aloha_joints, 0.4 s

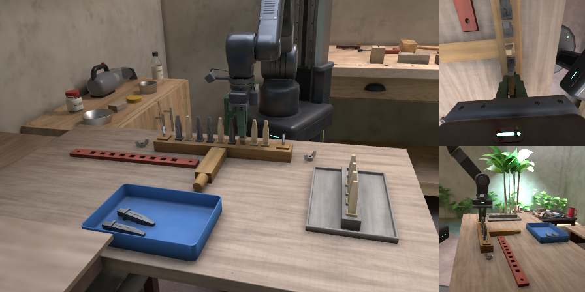R joints -27 26 111 0 43 -88, 402 101 77, 0 0 -100, -90 -43 0, 13. Torso joints 462. Base. Camera 1161 692 469, -68 -61 -41, -65 76 -4
[-0.470, 0.456, 1.946, 0.000, 0.744, -1.544, 0.12, 0.462, 0.000, 0.000, 0.000]

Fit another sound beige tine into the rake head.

[-0.470, 0.492, 1.960, 0.000, 0.692, -1.544, 0.00, 0.463, 0.000, 0.000, 0.000]
